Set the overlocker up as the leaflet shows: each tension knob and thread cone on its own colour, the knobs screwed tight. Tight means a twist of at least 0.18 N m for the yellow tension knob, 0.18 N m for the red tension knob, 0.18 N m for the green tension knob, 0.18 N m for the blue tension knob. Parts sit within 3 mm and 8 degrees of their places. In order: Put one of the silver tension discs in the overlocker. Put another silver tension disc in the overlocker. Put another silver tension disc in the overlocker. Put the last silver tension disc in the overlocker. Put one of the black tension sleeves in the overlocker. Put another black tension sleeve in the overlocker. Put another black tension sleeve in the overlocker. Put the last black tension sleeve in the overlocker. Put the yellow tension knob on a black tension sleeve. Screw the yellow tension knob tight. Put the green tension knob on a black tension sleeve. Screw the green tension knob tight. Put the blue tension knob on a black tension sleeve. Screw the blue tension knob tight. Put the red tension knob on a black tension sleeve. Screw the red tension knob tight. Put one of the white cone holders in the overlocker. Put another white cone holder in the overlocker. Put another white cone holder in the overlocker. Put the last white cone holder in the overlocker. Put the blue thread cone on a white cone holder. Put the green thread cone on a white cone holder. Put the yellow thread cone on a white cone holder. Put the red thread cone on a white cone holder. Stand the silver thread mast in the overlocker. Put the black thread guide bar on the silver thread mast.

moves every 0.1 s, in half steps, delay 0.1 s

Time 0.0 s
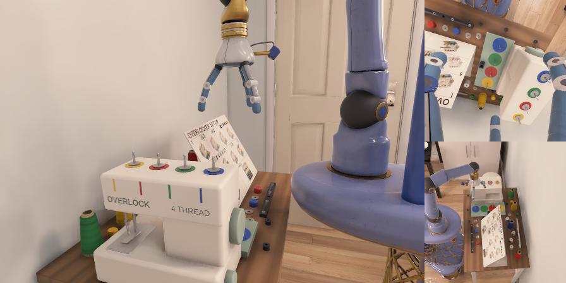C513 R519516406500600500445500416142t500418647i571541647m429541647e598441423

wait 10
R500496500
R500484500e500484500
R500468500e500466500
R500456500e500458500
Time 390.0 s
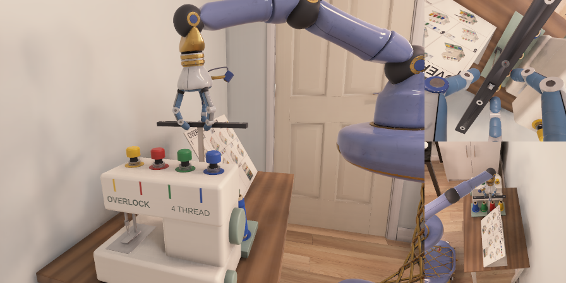C513 R496529423504600507464508407051t500466647i529517647m471517646e570457444

R500492500
R503478501
R504460505
R508438516
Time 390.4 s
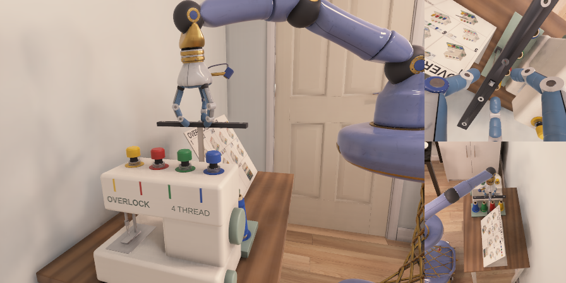C513 R496525423504600507464508407051t500466647i529517646m471517646e571455444

R513426532
R519428553
R526440567
R531456576
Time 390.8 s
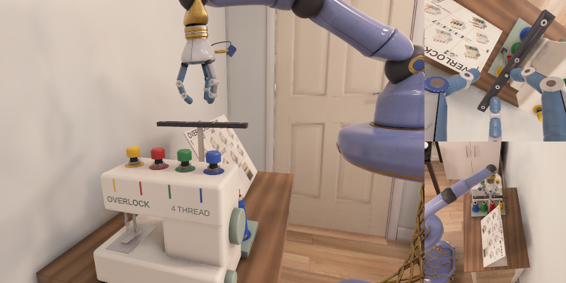C513 R500510434504600507464508407051t500466647i529517646m471517646e577447449

R531472576
R525484563
R518490547
R510496524
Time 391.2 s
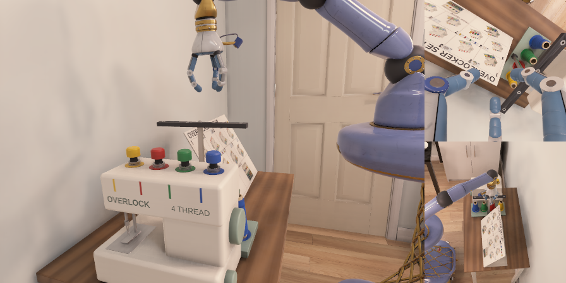C513 R505505448504600507464508407051t500466647i529517646m471517646e583441457

hold
hold
hold
hold
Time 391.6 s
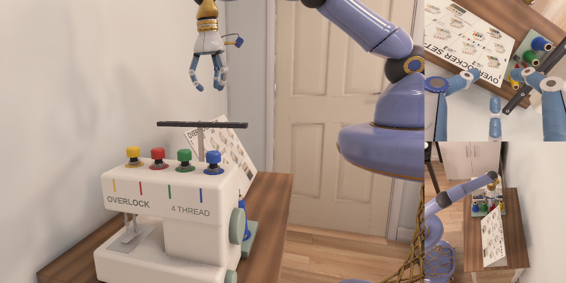C513 R506505449504600507464508407051t500466647i529517646m471517646e584441457

hold
hold
hold
hold
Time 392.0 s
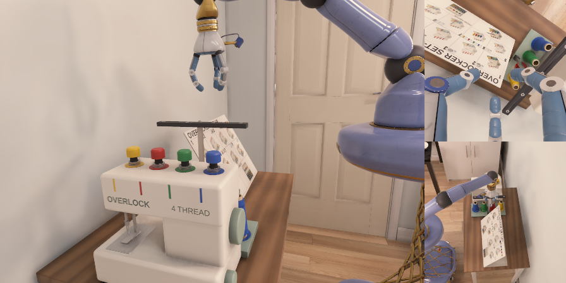C513 R506505449504600507464508407051t500466647i529517646m471517646e584441457

hold
hold
hold
hold
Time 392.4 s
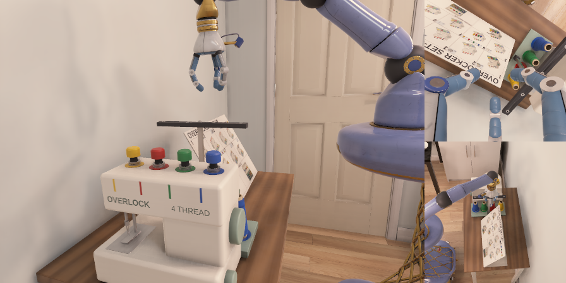C513 R506505449504600507464508407051t500466647i529517646m471517646e584441457

done
